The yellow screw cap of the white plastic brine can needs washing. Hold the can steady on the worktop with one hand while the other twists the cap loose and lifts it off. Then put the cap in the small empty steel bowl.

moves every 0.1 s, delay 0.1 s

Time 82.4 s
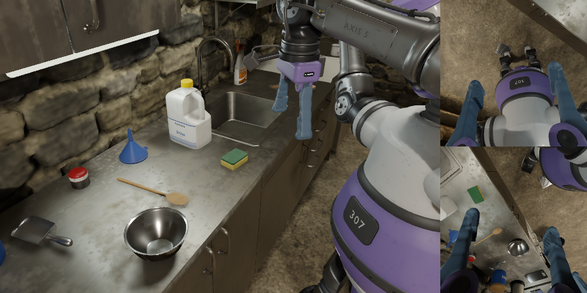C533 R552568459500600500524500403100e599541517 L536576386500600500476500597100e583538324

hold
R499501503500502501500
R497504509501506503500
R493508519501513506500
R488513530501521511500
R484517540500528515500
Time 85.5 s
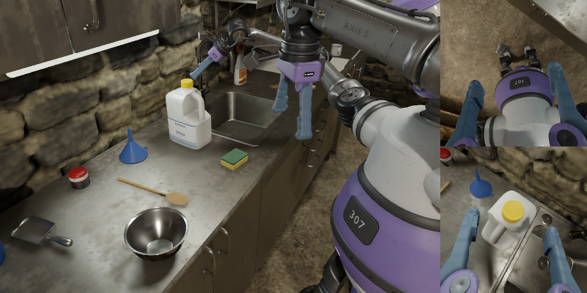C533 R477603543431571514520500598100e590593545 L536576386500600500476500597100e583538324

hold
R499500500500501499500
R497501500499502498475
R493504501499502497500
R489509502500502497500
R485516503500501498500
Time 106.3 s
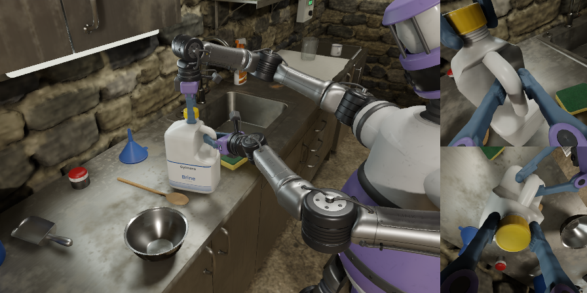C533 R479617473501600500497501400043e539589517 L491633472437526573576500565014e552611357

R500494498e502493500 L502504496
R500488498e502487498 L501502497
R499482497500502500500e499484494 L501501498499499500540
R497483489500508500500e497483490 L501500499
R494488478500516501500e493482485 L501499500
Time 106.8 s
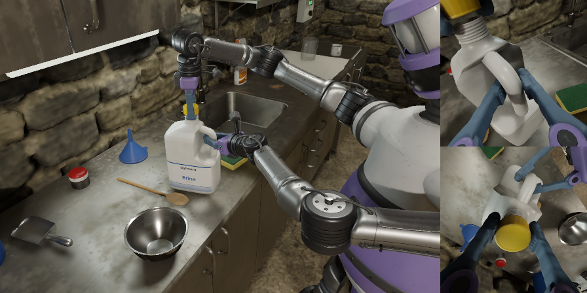C533 R478612472500600500496500400043e540584515 L491634472436526572575499567014e552612356

R489497465500527502500e489485479 L502498499
R485506455499535503500 L503499497
R482511449498540503500 L505497491
R482514446497543503500 L511494486
R484517448496545503500 L517491479
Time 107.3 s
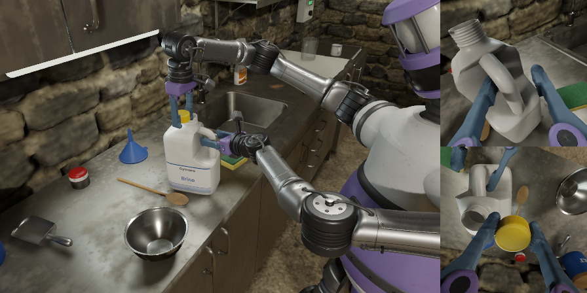C533 R472611451497600500444498417043e533578502 L493633470436526572575500567054e551611354

R485520452496546503500 L521490474499500499500
R486526456495547502500 L522491468498500498500
R487530458495548502500e488505470 L520495463497499497540e496486463
R487532460494549502500 L517500458495498495540e499480463
R488533461494549502500 L515504455493497494540e501481462
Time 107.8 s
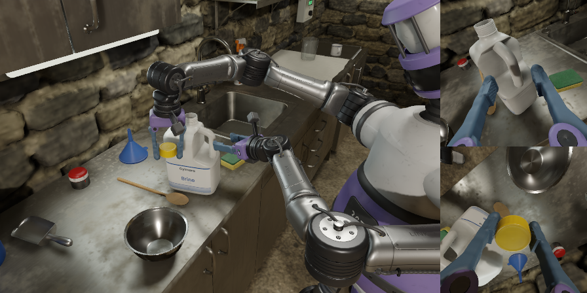C533 R465624425492600498401492491043e524579483 L504628454436530571574500567054e549607336

R489534462493548501500 L511506459493497494540e504482467
R489533463493547501500 L508507466494498494522
R490530468493543501500 L505506478495499496500
R491522472494536501500 L502502488497499498500
R495517481496525500500 L501502495
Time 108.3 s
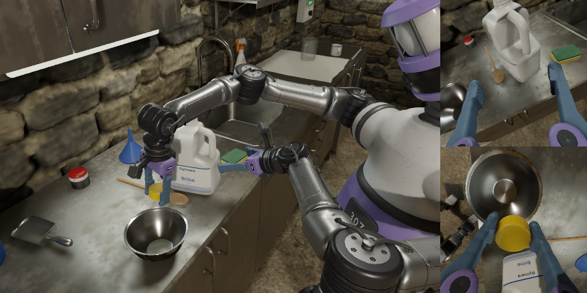C533 R459641404488599495432495573043e520587466 L510630434437543564571500570100e551599320

R496511489497515500500
R498505495498507500500
hold
hold
hold
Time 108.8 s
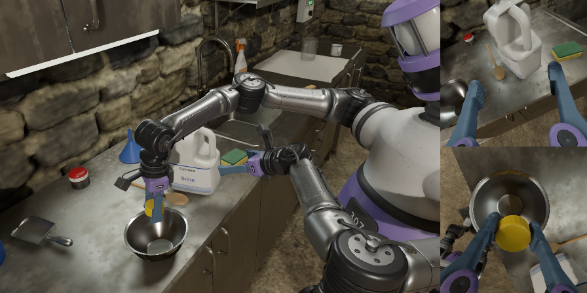C533 R458646398487599494454499589043e520590459 L511631433437544563571500571100e552598319

R500502500 L500500500
R501505499501500499500
R502510499501500498500
R502516498501499498500
R501521499
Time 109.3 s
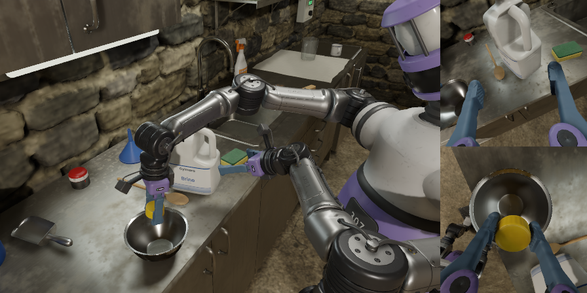C533 R458649397488599495454499589043e520591458 L511631433437544563571500571100e552598319

R500524500
R499527500
R499527500
R500527500
R500526500
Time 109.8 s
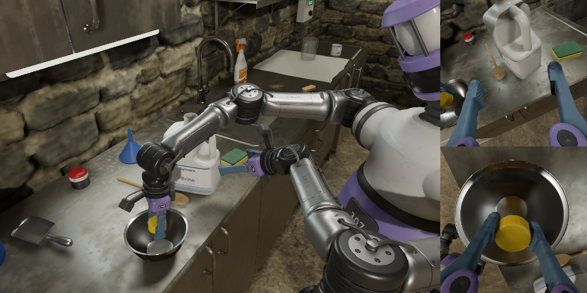C533 R458662397489599496453499588043e519598457 L511631433437544563571500571100e552598319

R500523500
R499519499
R499514499
R500508500500500500512
R500503500
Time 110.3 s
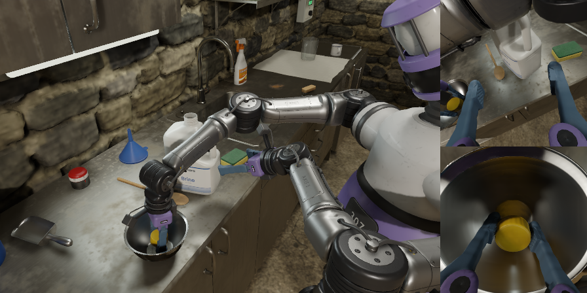C533 R458674397489599495453499588043e519604456 L511631433437544563571500571100e552598319

hold
R500500500
hold
hold
R500495500
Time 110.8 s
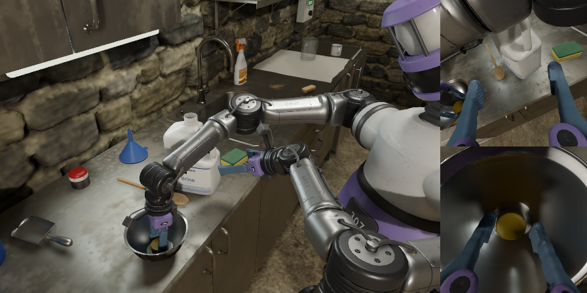C533 R458675397489599495453499588055e519605456 L511631433437544563571500571100e552598319

R500489500
R501478500
R501469500
R501462501
R502458502500501500500
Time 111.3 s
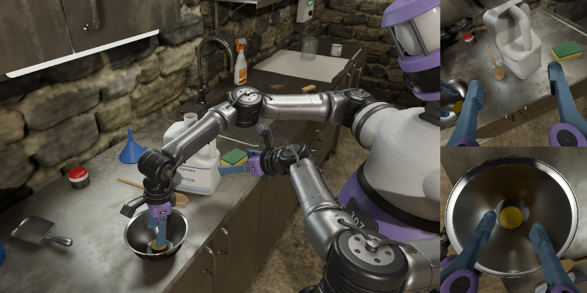C533 R458664397489599495453499588055e519600457 L511631433437544563571500571100e552598319

R503456507499503501500
R506458514499506503500
R511460525498512505500
R515460535497516508525e512470549
R517461542497518510500e518470553
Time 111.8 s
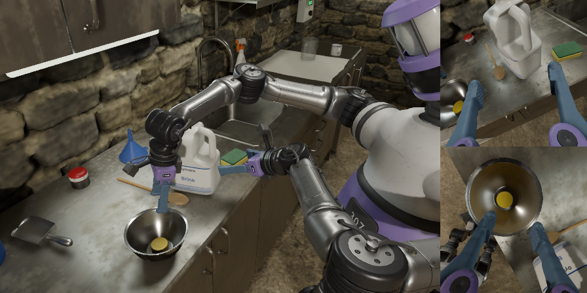C533 R462640406482598495466499594055e521587469 L511631433437544563571500571100e552598319

R519462546498520510500
R519463547499521510500
R519463548499522511500
R518466548500522512500
R518469551502523512500
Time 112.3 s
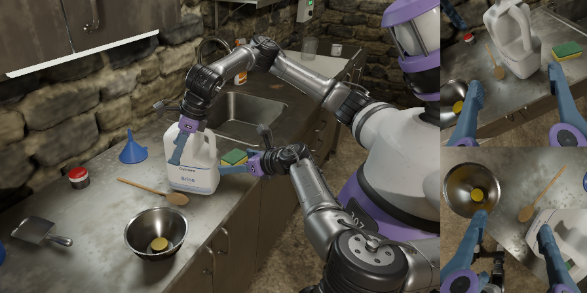C533 R472619431460592502504500600080e533573497 L511631433437544563571500571100e552598319

R517475553504526513500
R516481554505528514500e523493524
R514486551507526513500e519494518
R512489544507523511500
R509493532506517508500
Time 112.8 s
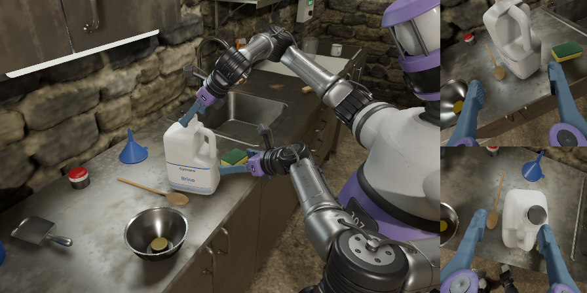C533 R479608457446579528546500589080e545569513 L511631433437544563571500571100e552598319

R505496519504511504500
R502498509503505502500
hold
R500500501
hold
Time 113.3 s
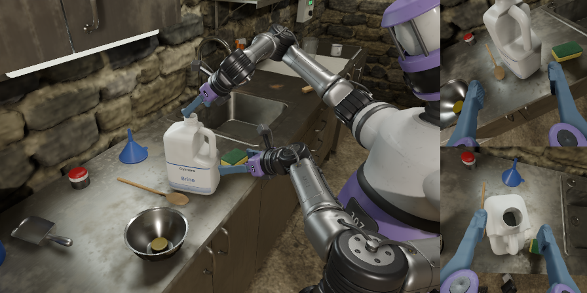C533 R482605467445572542561500579080e548569516 L511631433437544563571500571100e552598319

hold
R499502500
R498504501500500500488
R496508503
R494512505
R492516506
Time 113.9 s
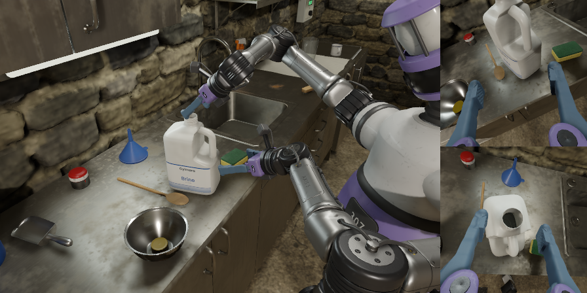C533 R481607468445572542561500579070e547570516 L511631433437544563571500571100e552598319

R490518507
R491517508
R492514507
R495509504
R497505502
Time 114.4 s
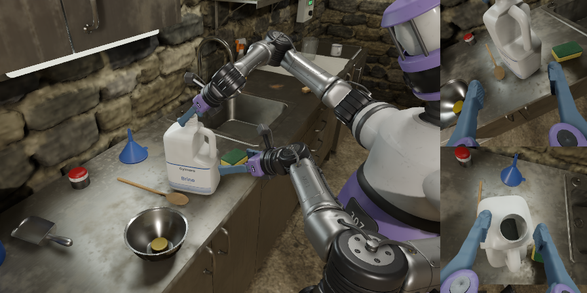C533 R476616472445572542561500579068e546575518 L511631433437544563571500571100e552598319

R499502501
hold
R500500500500500500465
hold
hold
hold
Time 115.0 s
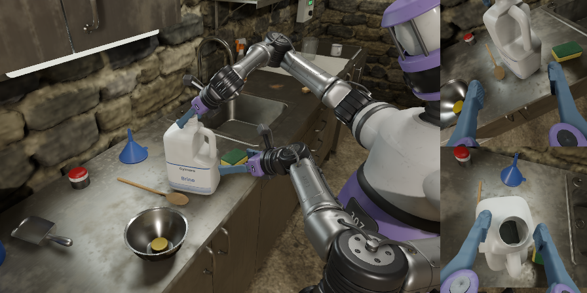C533 R475617472445572542561500579068e546575518 L511631433437544563571500571100e552598319

hold
hold
hold
hold
R501497500499500500490
